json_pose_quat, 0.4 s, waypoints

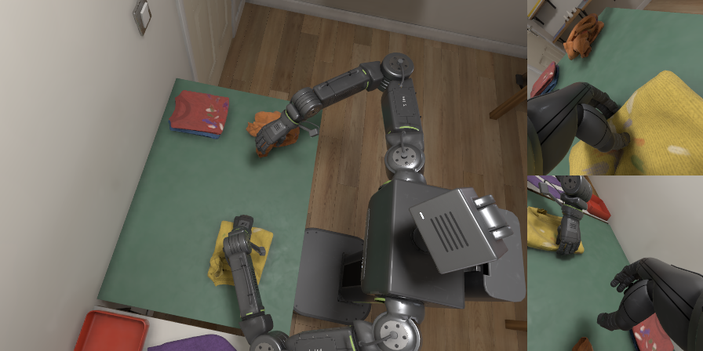R 434 -271 203, 7 6 -100, 76 64 9, 44, tips 13 11 104, 18 67 105, 3 67 105, -10 68 102, -23 70 91. L 457 -24 15, 0 6 -100, 0 100 6, 25, tips 12 -19 104, 18 -57 105, 4 -56 105, -11 -56 102, -23 -58 92. Base. Camera 428 200 1155, 1 -36 -93, -98 -20 7
{"right": {"position": [0.434, -0.271, 0.203], "rotation": [0.018, 0.420, 0.907, 0.040], "gripper": 0.044, "thumb": [0.013, 0.011, 0.104], "index": [0.018, 0.067, 0.105], "middle": [0.003, 0.067, 0.105], "ring": [-0.010, 0.068, 0.102], "little": [-0.023, 0.070, 0.091]}, "left": {"position": [0.457, -0.024, 0.015], "rotation": [0.002, -0.002, 1.000, 0.030], "gripper": 0.025, "thumb": [0.012, -0.019, 0.104], "index": [0.018, -0.057, 0.105], "middle": [0.004, -0.056, 0.105], "ring": [-0.011, -0.056, 0.102], "little": [-0.023, -0.058, 0.092]}, "base": [0.000, 0.000, 0.000]}

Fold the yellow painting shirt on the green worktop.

{"right": {"position": [0.435, -0.271, 0.203], "index": [0.018, 0.068, 0.105], "middle": [0.003, 0.068, 0.105]}, "left": {"position": [0.456, -0.016, 0.011], "rotation": [0.000, -0.001, 1.000, 0.027], "gripper": 0.014, "thumb": [0.013, -0.024, 0.105], "index": [0.018, -0.051, 0.105], "middle": [0.003, -0.047, 0.106], "ring": [-0.011, -0.048, 0.102], "little": [-0.023, -0.050, 0.092]}}
